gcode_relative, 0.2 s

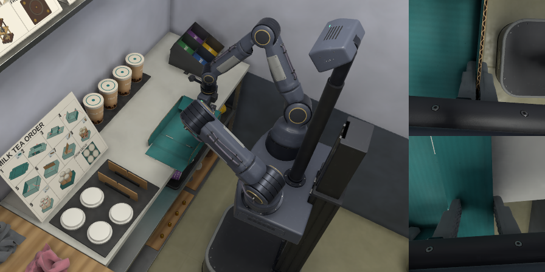R 452 -209 61, 0 -1 -100, -7 -100 1, 41. L 389 -80 20, 0 -26 -97, -100 6 -2, 2. Base. Camera 6 1114 1564, 20 -60 -77, -91 -41 9

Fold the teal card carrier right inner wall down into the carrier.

T1 G91 G1 X0.0 Y0.4 Z-4.6 A0.0 B0.0 C0.0 S40.1
T2 G91 G1 X-0.3 Y0.0 Z0.2 A0.0 B0.0 C0.0 S0.0
